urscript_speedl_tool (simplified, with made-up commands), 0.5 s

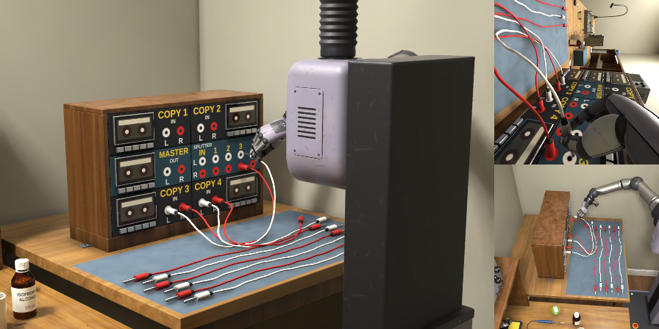R 24 351 1924, -52 75 41, -71 -12 -69, 3, tips 14 29 104, 14 50 105, 6 38 53, -9 37 46. Base. Camera 1334, 0 19 98, 100 0 0

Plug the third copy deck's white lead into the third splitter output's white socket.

speedl(in_tool([-0.007, 0.001, 0.002, 0.52, 0.32, -0.52]), a=5)
rq_move(255)
set_thumb([-0.003, 0.001, 0.000])
set_index([-0.001, -0.001, 0.000])
set_middle([0.000, 0.000, 0.000])
set_ring([0.000, 0.000, 0.000])
set_base([0.000, 0.000, 0.000])
